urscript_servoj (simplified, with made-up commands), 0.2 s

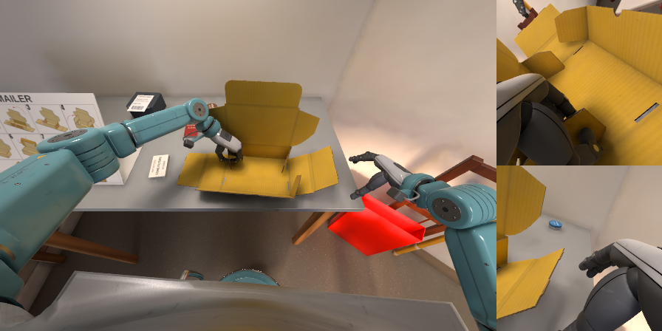R joints -6 35 11 133 38 -65 35, 432 -285 116, 22 38 -90, 97 -18 16, 96, tips 15 -12 123, 22 106 124, 4 106 125. L joints 72 23 -81 60 107 -63 -69, 529 93 25, -6 0 -100, 6 100 0, 0, tips 24 -34 106, 20 -48 105, 6 -45 62. Torso joints 291. Base. Head 4 55. Camera 144 5 555, 57 4 -82, 7 -100 0
right: servoj([-0.1107, 0.6022, 0.1891, 2.3240, 0.6638, -1.1353, 0.6093])
right: rq_move(0)
right: set_thumb([0.015, -0.012, 0.123])
right: set_index([0.022, 0.106, 0.124])
right: set_middle([0.004, 0.106, 0.125])
left: servoj([1.2613, 0.4087, -1.4082, 1.0408, 1.8678, -1.0960, -1.2020])
left: rq_move(255)
left: set_thumb([0.024, -0.034, 0.106])
left: set_index([0.020, -0.048, 0.105])
left: set_middle([0.006, -0.045, 0.062])
set_torso([0.291])
set_base([0.000, 0.000, 0.0000])
set_head([0.0692, 0.9612])

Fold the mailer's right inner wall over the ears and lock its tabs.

right: servoj([-0.1190, 0.5676, 0.1736, 2.3405, 0.5973, -1.1372, 0.6317])
right: set_thumb([0.015, -0.011, 0.123])
right: set_index([0.022, 0.105, 0.124])
right: set_middle([0.004, 0.105, 0.125])
left: servoj([1.2409, 0.3874, -1.4090, 0.9884, 1.8738, -1.1006, -1.2457])
left: set_thumb([0.019, -0.044, 0.099])
left: set_index([0.023, -0.033, 0.096])
left: set_middle([0.006, -0.045, 0.063])
set_torso([0.290])
set_base([0.000, 0.000, 0.0001])
